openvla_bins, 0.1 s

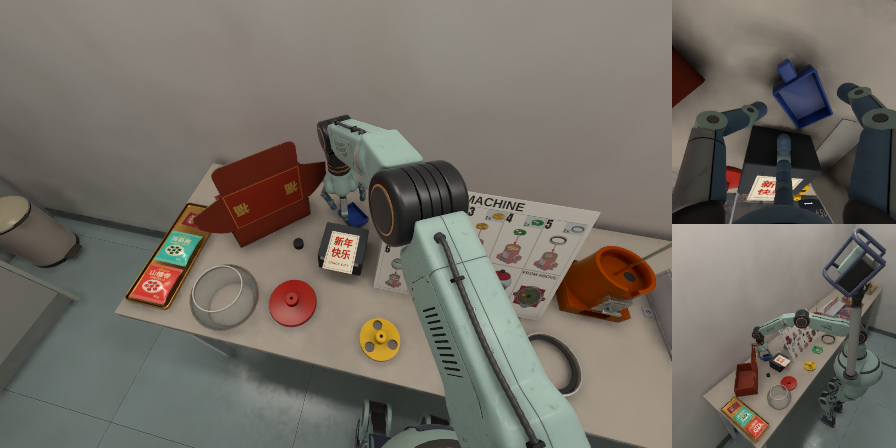R 22 -46 849, 8 64 76, 91 26 -32, 73, tips 0 -30 147, 63 36 147, -26 15 146. Base. Camera 736, 0 -56 -83

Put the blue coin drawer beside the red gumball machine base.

128 132 135 128 128 128 130 128 128 128 128 128 128 128 128 128 128 128 128
